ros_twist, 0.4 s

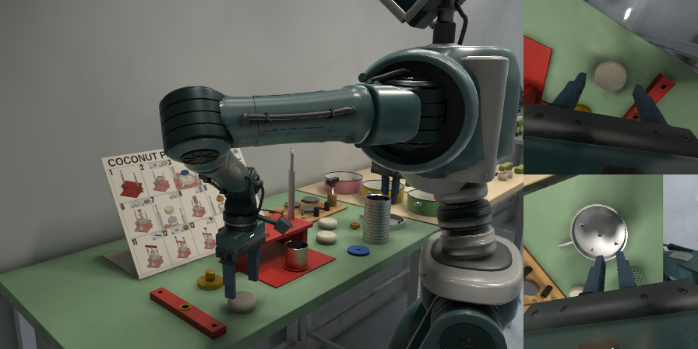R 172 -420 92, 1 0 -100, -92 38 0, 19. L 355 177 55, 0 -1 -100, 9 100 -1, 75. Base. Camera -38 929 485, 41 -88 -24, -91 -42 0

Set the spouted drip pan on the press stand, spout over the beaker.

right_twist: {linear: {x: -0.086, y: -0.005, z: -0.093}, angular: {x: 0.00, y: 0.01, z: -0.01}}
right_gripper: {position: 0.019}
left_twist: {linear: {x: 0.000, y: 0.000, z: 0.000}, angular: {x: 0.00, y: 0.00, z: 0.00}}
left_gripper: {position: 0.075}
cmd_vel: {linear: {x: 0.000, y: 0.000}, angular: {z: 0.000}}
